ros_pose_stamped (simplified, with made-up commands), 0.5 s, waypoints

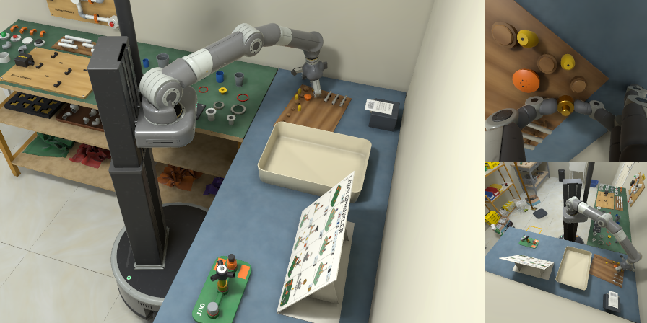R 686 491 12, 16 5 -99, -12 99 3, 24, tips 0 -25 157, 30 113 167, 0 22 159, -30 116 164. Base. Camera 337 -1371 1413, 0 70 -71, 100 -1 0
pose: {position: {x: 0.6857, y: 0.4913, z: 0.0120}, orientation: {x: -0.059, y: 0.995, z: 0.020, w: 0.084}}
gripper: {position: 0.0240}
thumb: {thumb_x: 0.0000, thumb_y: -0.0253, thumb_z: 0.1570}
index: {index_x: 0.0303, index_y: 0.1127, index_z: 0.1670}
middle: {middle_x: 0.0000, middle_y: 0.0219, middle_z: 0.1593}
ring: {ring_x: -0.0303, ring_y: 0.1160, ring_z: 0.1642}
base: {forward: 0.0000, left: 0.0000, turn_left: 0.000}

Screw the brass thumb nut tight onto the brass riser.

pose: {position: {x: 0.6859, y: 0.4915, z: 0.0352}, orientation: {x: -0.059, y: 0.994, z: 0.021, w: 0.084}}
gripper: {position: 0.0095}
thumb: {thumb_x: 0.0000, thumb_y: -0.0224, thumb_z: 0.1560}
index: {index_x: 0.0303, index_y: 0.1084, index_z: 0.1699}
middle: {middle_x: 0.0000, middle_y: 0.0166, middle_z: 0.1572}
ring: {ring_x: -0.0303, ring_y: 0.1007, ring_z: 0.1743}
